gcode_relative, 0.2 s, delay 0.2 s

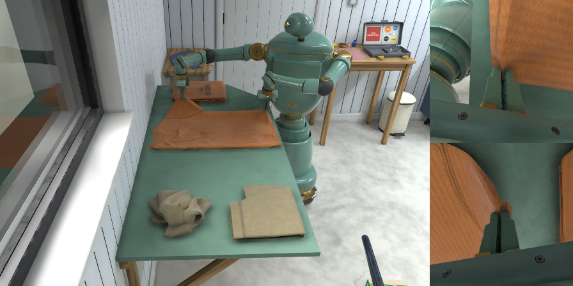R 425 -615 102, 0 1 -100, -94 -35 -1, 3. L 322 -133 60, -22 -9 -97, 34 -94 1, 4. Base. Camera 2177 179 1039, -79 -27 -55, -32 95 0

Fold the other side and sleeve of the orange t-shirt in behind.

T1 G91 G1 X20.0 Y6.4 Z12.9 A-0.2 B-0.1 C0.0 S0.0
T2 G91 G1 X10.1 Y4.4 Z5.8 A-1.4 B4.1 C-0.1 S3.9
